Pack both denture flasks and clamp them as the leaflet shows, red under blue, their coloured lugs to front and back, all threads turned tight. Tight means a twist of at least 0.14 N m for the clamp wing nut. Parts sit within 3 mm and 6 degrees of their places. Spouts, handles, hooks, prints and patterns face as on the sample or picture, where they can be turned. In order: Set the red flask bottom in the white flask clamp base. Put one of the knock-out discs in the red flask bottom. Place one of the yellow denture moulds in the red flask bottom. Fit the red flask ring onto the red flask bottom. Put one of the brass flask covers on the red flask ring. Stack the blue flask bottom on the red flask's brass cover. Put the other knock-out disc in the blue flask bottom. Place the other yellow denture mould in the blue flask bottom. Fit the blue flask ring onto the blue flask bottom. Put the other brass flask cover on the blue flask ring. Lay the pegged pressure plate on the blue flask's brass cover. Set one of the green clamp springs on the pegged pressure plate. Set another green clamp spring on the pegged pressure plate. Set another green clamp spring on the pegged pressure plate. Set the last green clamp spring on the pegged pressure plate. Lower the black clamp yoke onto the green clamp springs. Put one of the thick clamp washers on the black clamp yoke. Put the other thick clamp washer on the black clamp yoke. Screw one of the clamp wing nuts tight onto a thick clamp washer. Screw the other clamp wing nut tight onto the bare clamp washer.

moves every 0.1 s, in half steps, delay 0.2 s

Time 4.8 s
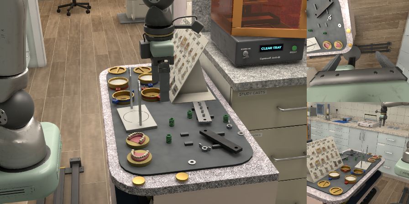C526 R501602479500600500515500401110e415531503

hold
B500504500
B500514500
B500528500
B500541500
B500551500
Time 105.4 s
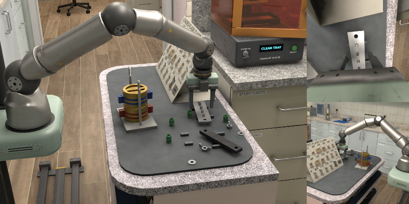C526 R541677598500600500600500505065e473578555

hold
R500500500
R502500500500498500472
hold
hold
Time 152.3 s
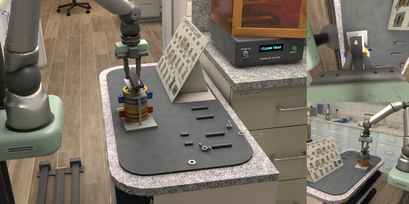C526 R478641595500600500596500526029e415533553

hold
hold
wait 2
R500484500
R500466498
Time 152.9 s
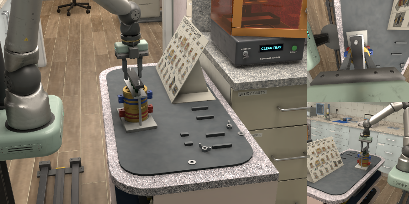C526 R478641595500600500596500526040e415533553

R504444490500502500500
R511432482500506500500
R521444463500508500500
R534466443500506500500
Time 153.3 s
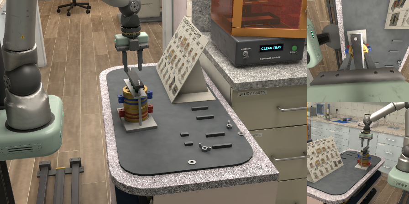C526 R479630593500600500597500524040e406531559

R545492426500508500500e526508453
R547512416500510500500
R549528414500508500500
R549538420500508500500
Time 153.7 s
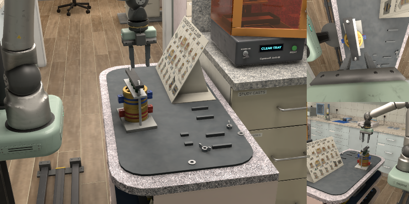C526 R488627578500600500598500518040e409532551

R547544422500510500500
R547548422500510500500
R545550422498508500500
R545552424498508498500
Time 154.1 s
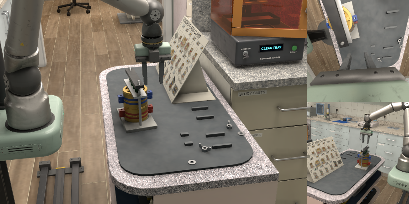C526 R499636560500600501599500511040e421538538

R545552426500510498500
R545550426500510500500
R545550424500508500500e542546450
R543552424498508498500e538548451
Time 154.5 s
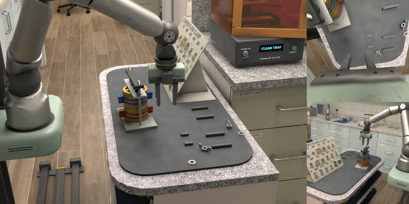C526 R510648543500600500600500504040e431547527

R543552424498510498500e538548459
R545550426500508500500
R543552432500508500500
R534552439500508498500
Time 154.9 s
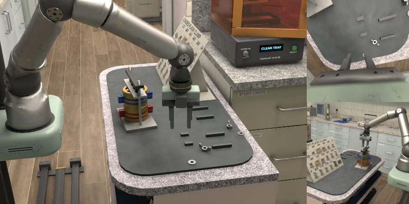C526 R520659527500600500600500498040e440558517

R522542461498506498500
R511530482
R504516496
R500506498
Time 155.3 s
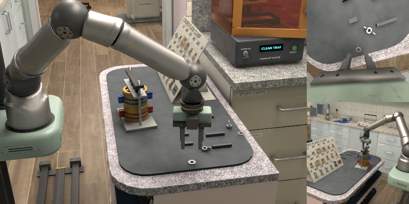C526 R525669518500600500600500493040e446566513

hold
hold
hold
R500510500
R500524502
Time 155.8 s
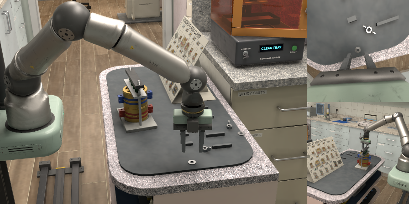C526 R525670517500600500600500493040e446566513

R500538502
R500544500
R498540500
R500528500
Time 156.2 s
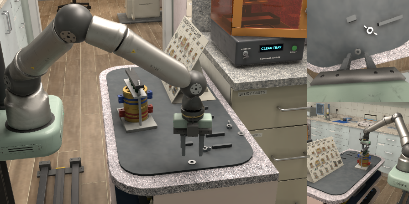C526 R525676518500600500600500493040e449570512

R500512500
hold
hold
R500500500500500500474
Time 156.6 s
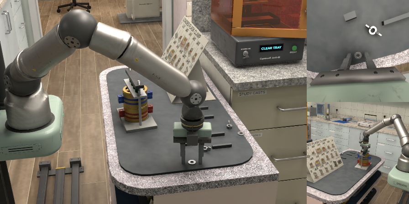C526 R525681517500600500600500493040e450571512

hold
hold
hold
hold
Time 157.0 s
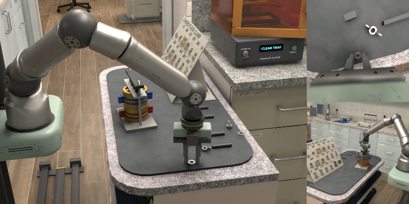C526 R525681517500600500600500493023e450571512

hold
R500486502
R498470504
R485454519
R473444537
R462440555e463448523
